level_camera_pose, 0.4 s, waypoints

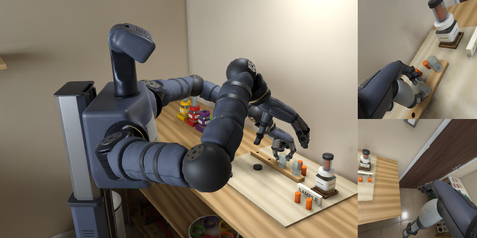R 244 468 932, 0 100 0, 100 0 -9, 96, tips 15 -12 123, 21 106 124, 4 106 125, -13 107 122, -28 104 102. L 384 784 1409, 2 100 1, -100 2 3, 24, tips 15 -26 124, 24 -65 125, 6 -65 125, -10 -40 62, -20 -39 56. Base. Camera 857, -2 39 92, 100 5 0
R561617483500600500600500491096t500500500i500500500m500500500r500500500l500500500 L596696602502600501400502503024t500500500i500500500m500500500r500500500l500500500 B500500500

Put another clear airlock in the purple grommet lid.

L595688603502600501400502504009t502484496i498508498m500507498r500500496l500500497
